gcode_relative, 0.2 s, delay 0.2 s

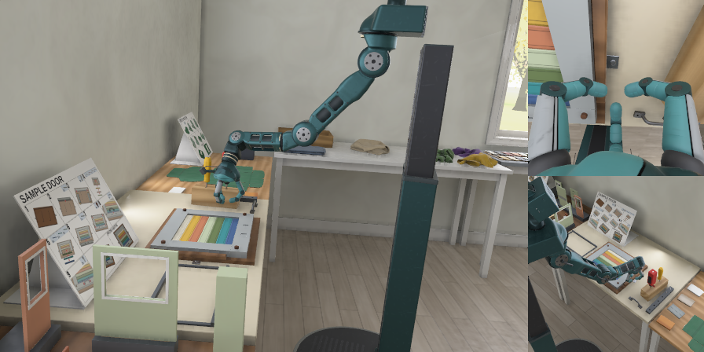R 567 85 856, 1 0 -100, -18 -98 0, 28, tips 0 -23 136, 19 11 136, -19 11 137. Base. Camera -32 1637 1379, 27 -93 -24, -95 -29 7

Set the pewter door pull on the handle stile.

G91 G1 X-24.2 Y-41.5 Z-1.4 A-1.5 B-4.8 C15.8 S27.9
